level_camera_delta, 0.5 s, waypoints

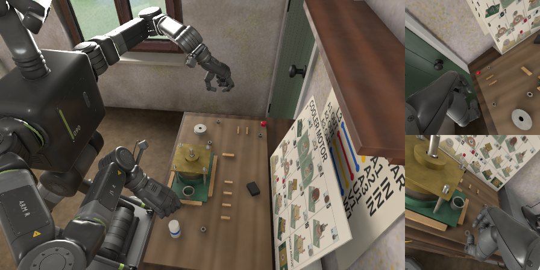R -137 718 410, 0 100 0, 95 0 -32, 10, tips 18 29 106, 18 64 107, 6 43 75, -10 40 66, -21 39 60. L 45 580 815, 0 100 0, -100 0 9, 9, tips 17 -30 106, 18 -64 108, 6 -43 74, -10 -40 66, -22 -39 59. Base. Camera 744, -2 70 71, 100 3 0

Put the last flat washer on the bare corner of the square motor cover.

R499521502t500501499i500500500m500500500r499500500l500500500 L500500500t501500500i500500500m500500500r500499499l500500500 B500500500
